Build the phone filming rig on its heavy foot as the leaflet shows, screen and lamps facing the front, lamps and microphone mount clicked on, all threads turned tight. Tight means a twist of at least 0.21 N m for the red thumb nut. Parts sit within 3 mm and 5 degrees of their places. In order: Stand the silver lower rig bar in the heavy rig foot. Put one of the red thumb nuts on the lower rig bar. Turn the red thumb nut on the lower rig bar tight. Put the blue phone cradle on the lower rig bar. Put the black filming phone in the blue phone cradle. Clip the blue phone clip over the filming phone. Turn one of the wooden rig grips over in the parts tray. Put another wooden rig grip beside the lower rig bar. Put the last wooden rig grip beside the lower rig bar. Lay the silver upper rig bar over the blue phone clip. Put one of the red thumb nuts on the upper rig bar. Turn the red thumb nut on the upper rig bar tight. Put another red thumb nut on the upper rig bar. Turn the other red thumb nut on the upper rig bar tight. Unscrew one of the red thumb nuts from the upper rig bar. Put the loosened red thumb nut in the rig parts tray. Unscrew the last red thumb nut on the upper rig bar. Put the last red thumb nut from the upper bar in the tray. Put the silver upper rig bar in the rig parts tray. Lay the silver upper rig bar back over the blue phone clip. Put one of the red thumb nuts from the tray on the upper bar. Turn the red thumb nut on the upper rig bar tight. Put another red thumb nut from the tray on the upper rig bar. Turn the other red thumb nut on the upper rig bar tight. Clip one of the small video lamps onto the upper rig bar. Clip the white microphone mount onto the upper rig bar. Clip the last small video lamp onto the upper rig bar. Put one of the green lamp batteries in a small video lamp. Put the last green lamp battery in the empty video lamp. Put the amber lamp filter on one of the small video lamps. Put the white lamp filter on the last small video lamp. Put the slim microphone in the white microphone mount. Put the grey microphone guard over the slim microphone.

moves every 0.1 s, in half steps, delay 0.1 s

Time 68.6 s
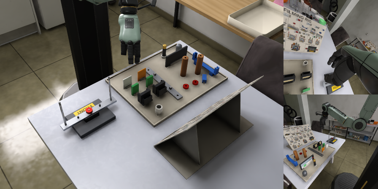C546 R494683486499600500505500400036t519528649i531584650m508584650r486549580e434656576

R557486530500464498500
R557488530502462500500
R559490529502462500500
R559492529502462498500
R557492528502462498500
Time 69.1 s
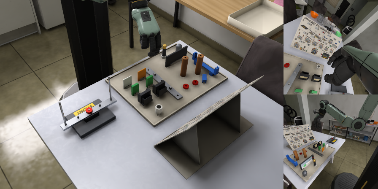C546 R510680494499600500540501408036t519528649i531584650m508584650r486549580e437655575

R557490528500462498500
R557492530500462498500
R557494530502464500500
R559494529502464500500
R557496530500462498500
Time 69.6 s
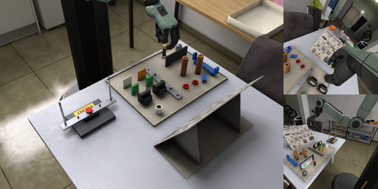C546 R526678502499600500570501429036t519528649i531584650m508584650r486549580e442654572

R557494528500462498500
R557496530502462500500
R557496530502462500500
R557498528502462498500
R559498527502464498500
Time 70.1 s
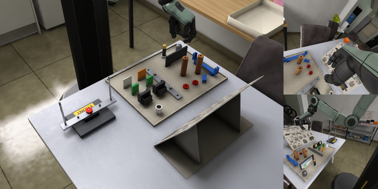C546 R543677511499600499591501459036t519528649i531584650m508584650r486549580e450651567

R557498530500464498500
R557498530500462500500
R557500530502462500500
R557500528502462498500
R557502528500462498500
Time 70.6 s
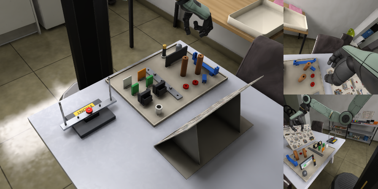C546 R559676519499600500600501495036t519528649i531584650m508584650r486549580e462645562

R557500530500464500500
R557502530502464500500
R557504530502462498500
R557504530500462498500
R555504526500466498500
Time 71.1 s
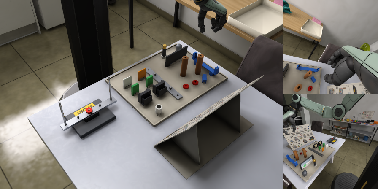C546 R575677527499600500595501531036t519528649i531584650m508584650r486549580e476634557

R552506524500468500500
R546508523500470500500
R542508522502474498500
R529510516500480498500
R517510507500488498500
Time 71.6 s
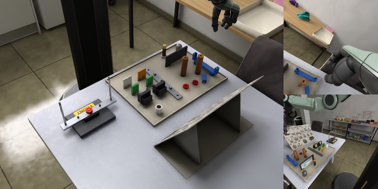C546 R589679534499600500581501558036t519528649i531584650m508584650r486549580e492618553

R507506503
hold
R498500500500500500500
hold
hold
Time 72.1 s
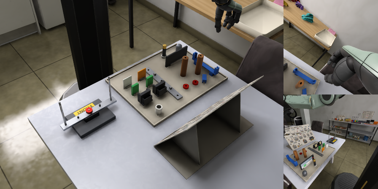C546 R592681535500600499578500563036t519528649i531584650m508584650r486549580e495613552

hold
R500506500
R498514500e500516500
R498524500e498532500
R500534500e500540500
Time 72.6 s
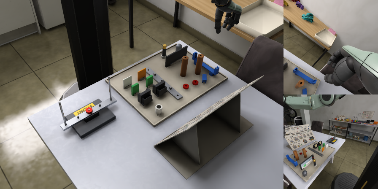C546 R591683535500600499578500563036t519528649i531584650m508584650r486549580e495614552

R502542498e500540500
R500550500e502540500
R500550500e500538500
R500546500e500540500
R500542500e500544500
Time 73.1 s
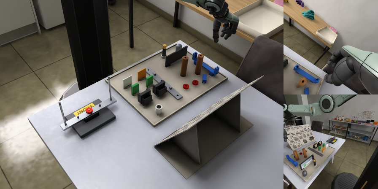C546 R592696535500600500578500563036t519528649i531584650m508584650r486549580e496625552

R500542500e500544500
R500544500e500544500
R498544500e498544500
R498538500e498542500
R500536500e500540500
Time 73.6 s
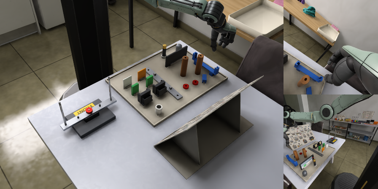C546 R592708535500600500578500563036t519528649i531584650m508584650r486549580e496637552

R500538500e500540500
R500542500e500540500
R500538500e500542500
R500540500e500542500
R500542500e500542500
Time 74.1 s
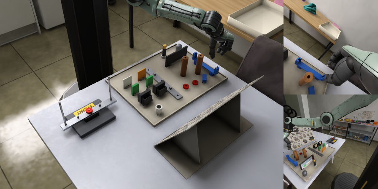C546 R592719535500600499578500563036t519528649i531584650m508584650r486549580e496648552

R500542500e500542500
R500540500e500542500
R498540500e498542500
R498538500e498540500
R500536500e500538500
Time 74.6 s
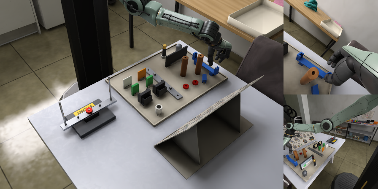C546 R592731535500600499578500563036t519528649i531584650m508584650r486549580e496660552

R500534500e500540500
R500528500e498542500
R500520500e498532500
R500510500e500514500
hold
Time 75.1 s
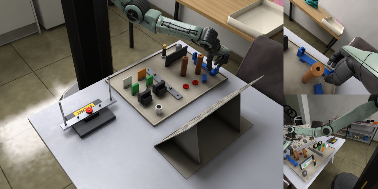C546 R592738535500600499578500563036t519528649i531584650m508584650r486549580e495670552

hold
hold
R498520500t500501500i500499500m500499500
R496536501
R496536501502500500500
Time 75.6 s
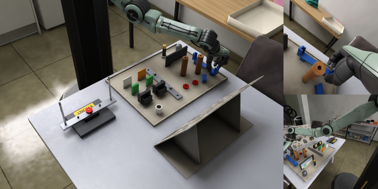C546 R591741535500600500578501563035t519529649i531583650m508583650r486549580e496670552

R500524500
R500512500
hold
hold
Rt500504500i500496500m500496500
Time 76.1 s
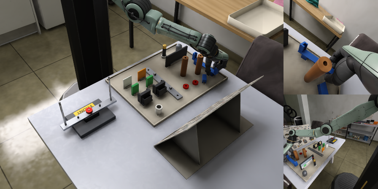C546 R591745535500600500578500563035t519529649i531583650m508583650r486549580e496669551

Rt500505500i500494500m500495500
Rt500505500i500494500m500495500
Rt500505500i500494500m500495500
Rt500504500i500494500m500495500
Rt500499500i500499500m500495500
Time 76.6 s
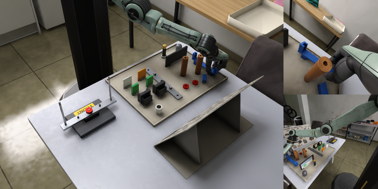C546 R591745536500600500578500563022t519535649i531576650m508576650r486549580e496669551

Rt501509497i499495498m500496498r500500499
Rt502520494i498491497m500493496r500500496
Rt503527491i498488496m500490495
Rr500500496
Ri498487496r500500497
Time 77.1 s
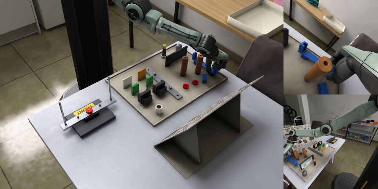C546 R591745536500600500578500563018t520537648i531574650m508574649r486549576e496669551

Rr500500497
Rr500501497
hold
Rr500501497
R500488500
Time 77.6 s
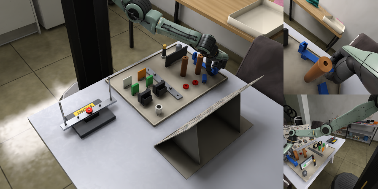C546 R591745536500600500578500563018t520537648i531574650m509574649r486550571e496669551

R500468500r500501497
R500444500
R500422500
R493414497500502500500
R485416492500504498500
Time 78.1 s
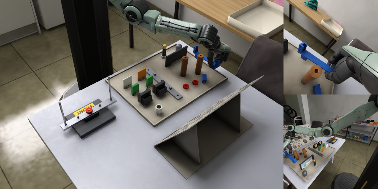C546 R591731535501600500578500562018t520537648i531574650m509574649r486551568e494672552

R474426486500508498500
R460442480499510496500
R448456476499514494500
R441462471499516494500
R432462464497518492500
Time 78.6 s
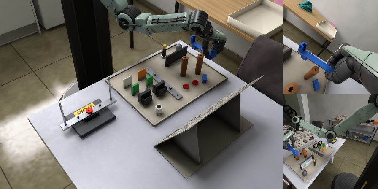C546 R581714530506600498584496554018t520537648i531574650m509574649r486551568e486682552

R423464459497520492500
R414466456499522492500
R412464455499524494500
R412466453499526496500
R412468453500526498500
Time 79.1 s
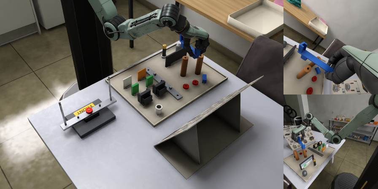C546 R559704519514599493593490536018t520537648i531574650m509574649r486551568e470694552

R410472451502526500500
R410474451502524502500
R410474451502524502500
R410474451502526502500
R410478451502526502500
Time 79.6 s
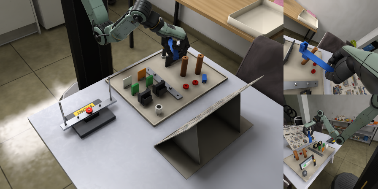C546 R535696506514599491598487512018t520537648i531574650m509574649r486551568e457700550

R410478451500526502500
R407480449500526502500
R407482449502526502500
R407484449502526502500
R407486449500526502500
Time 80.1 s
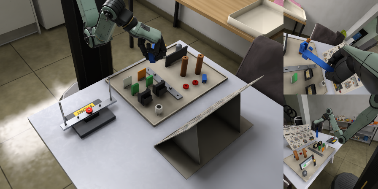C546 R509690492512599489598487488018t520537648i531574650m509574649r486551568e446702546

R407488449500526502500
R407490449500528502500
R407492449500528502500
R407494449500526502500
R407498449500526500500
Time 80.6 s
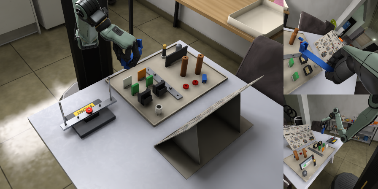C546 R483687479508599487592487463018t520537648i531574650m509574649r486551568e435702543

R407502449500526500500
R407506449503526504500
R409510449507526503500
R411518449509526503500
R411526449509526505500
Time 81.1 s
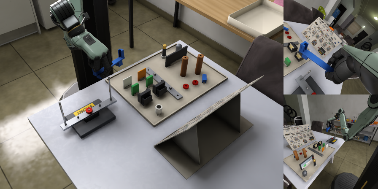C546 R458689465505599489580490441018t520537648i531574650m509574649r486551568e425701539

R414538452511526504500
R420550455510524502500
R433566462509520503500
R447580470507514503500
R469594482504508501500
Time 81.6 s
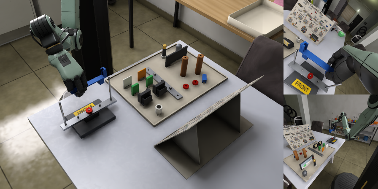C546 R436703453502600499566498425018t520537648i531574650m509574649r486551568e417701538

R487600492500506502500
R496592499498502502500
R500578502
R502556500
R502536500
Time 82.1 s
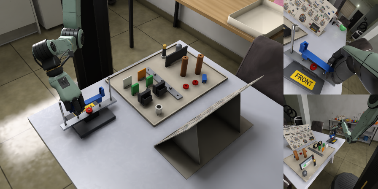C546 R433727452501600500564500423018t520537648i531574650m509574649r486551568e416706548

R502516500
R502506502
hold
hold
R502502502502498500500
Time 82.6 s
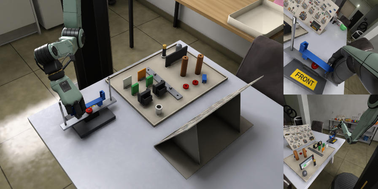C546 R433730452501600500564499423018t520537648i531574650m509574649r486551568e417707550

R503504504504496499500
R502508502
R502512500
R500514500
R500514500
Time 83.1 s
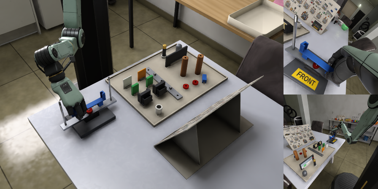C546 R434732452501600502565501424018t520537648i531574650m509574649r486551568e417707550

R500516500
R500514502
R500508500
hold
hold
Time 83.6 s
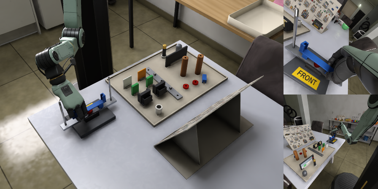C546 R433735452501600502565501424018t520537648i531574650m509574649r486551568e417708551

R500500500
Rt502518495i499491497m499492497r500501499
Rt501506499i500497499m500497499r500501500
Rt500499500i500501500m500501500r500499500
Rr500499501
Ri499501500m500501500
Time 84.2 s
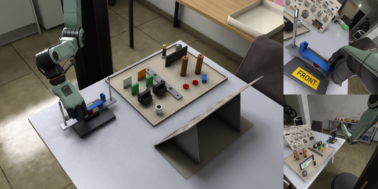C546 R433735452501600501565501424020t520536649i532575650m509575650r486551568e417708551

Rt500500499m500501500
Rt500497500i500503500m500503500
Rt500494500i500507500m500506500r500499503
Rm500505500r500499506
Rt500498501i500503500m500502500r500499504
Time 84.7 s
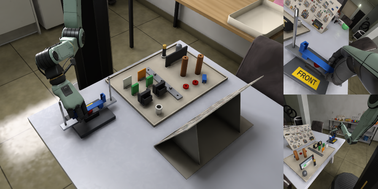C546 R433735452501600502565501424028t520532648i531579650m509579650r486550569e417708551

R500496500r500499508
R500480500t500501500r500499509
R500458500r500500506
R500432500r500500501
R502414502
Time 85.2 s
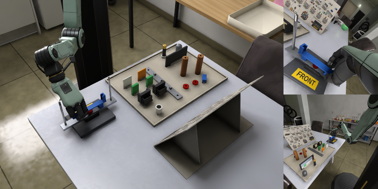C546 R433731452501600501565500424032t520531649i531582650m509582650r486548581e417707550

R509404505
R518404511
R542416524
R567436538
R581458550
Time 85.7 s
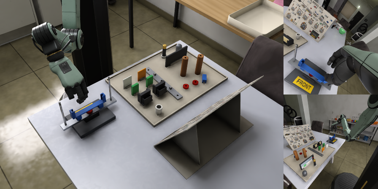C546 R438706455501600501565500424032t520531648i531582650m509581650r486548580e418703541

R585472556502500502500
R586484558
R586490560
R586496562502500500500
R587498564
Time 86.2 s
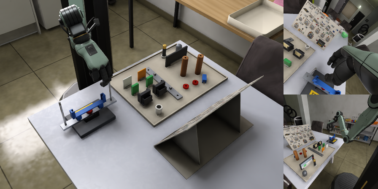C546 R461699470500600501565501424032t520531648i531582650m509581650r486548580e428705546

R585500564502500500500
R581504565
R579506567
R579508569502500500500
R578510571
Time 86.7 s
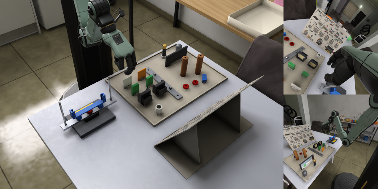C546 R485699488499600502564502423032t520531648i531582650m509581650r486548580e438708556

R576512571
R574512574500500500500
R574514574
R572516576502500500500
R569518579
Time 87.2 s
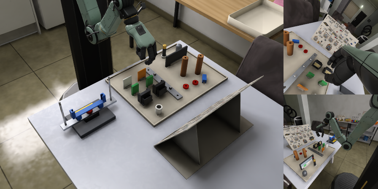C546 R506703508498600502564503423032t520531648i531582650m509581650r486548580e444710567

R567520579
R567520579
R565522579502500500500
R561526580
R561530580500500500500
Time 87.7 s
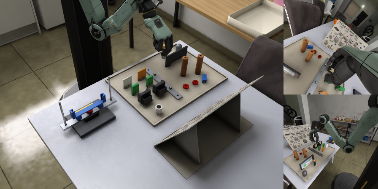C546 R525708531498600503564504423032t520531648i531582650m509581650r486548580e449710576

R559532580
R555536581502500500500
R550542577
R540548565
R530548548
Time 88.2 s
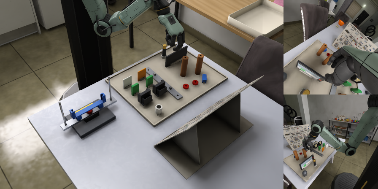C546 R541718553497600503563505423032t520531648i531582650m509581650r486548580e452710585

R516540526
R505530509
R500516502
hold
R500500498
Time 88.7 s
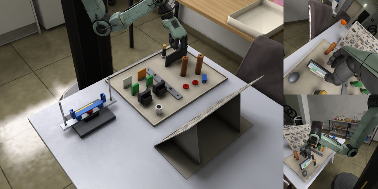C546 R545728560497600504563505423032t520531648i531582650m509581650r486548580e450711587

hold
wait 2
Rt500503500i500495500m499497500
Rt500504500i500494500m499495500
Rt500504500
Rt500501500i500497499m500499500
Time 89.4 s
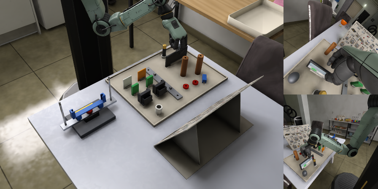C546 R545728559497600504563504423027t520533648i531578650m508579650r486548580e449711587

Rt500508498i499495498m500496498r500500498
Rt500501500i499500500m500499500r500500499
R500506500500502502500t500503500i500499500m500498500
R500520500t501507498i500497499m500497499r500501497
R500528500t500499500i500501500m501500500r500500501
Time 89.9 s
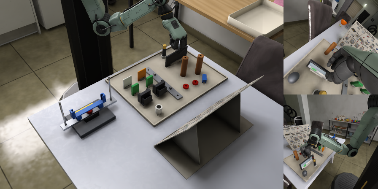C546 R545728559497600504563505422019t520537648i530575650m508575649r486548579e450711587

R500528500t499496501i500503501m500502501
R500522500
R498516500
R500510500
hold
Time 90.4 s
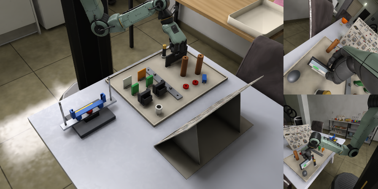C546 R545735559496600504563505422021t519536648i530576650m508576650r486548580e447712587

hold
hold
Rt500504500i500496500m500497500
Rt500505500i500495500m500495500
Rt500505500i500494500m500495500
Rt500504500i500494500m500495500
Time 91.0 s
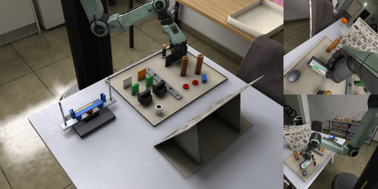C546 R545736559497600504563505422013t519540649i531572650m508572650r486548580e447712587

Rt500504500i500494500m500495500
Rt500504500i500494500m500495500
Rt500501500i500498500m500499500
Rt501511496i499495497m500496497r500500498
Rt502522492i498490495m500492495r500500496
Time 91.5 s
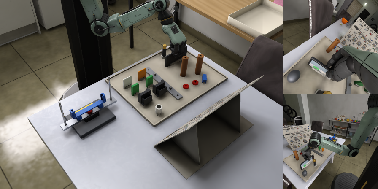C546 R545735559497600504563505422007t519542649i531567651m508567650r486548580e447712587

Rt503528489i497486494m499488494
Rm499488494r500500496
Ri497485494r500500497
Rr500500497
Rm499488494r500501497
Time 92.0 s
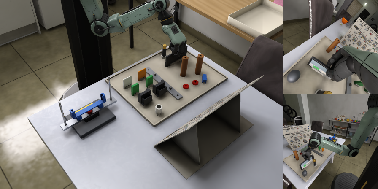C546 R545736559497600504563505422003t520544648i532566650m508567649r486548574e447712587

hold
Rr500501497
hold
R498498502r500501497
hold
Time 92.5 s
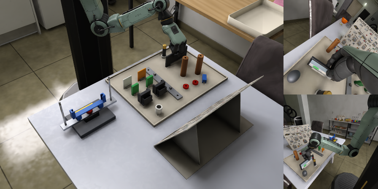C546 R545736559497600504562505422003t520544648i532566650m509567649r486550569e447712587

hold
Rt503526489r500501499
hold
R500496500
R500478498
R499454496
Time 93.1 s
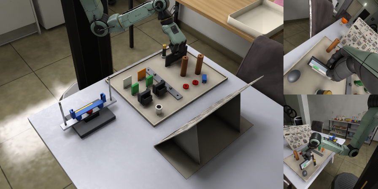C546 R545735560497600504562505422003t520545648i532566650m509567649r486551567e447712588

R502430486
R502416473
R501412453
R498418434500500502500
R492428418
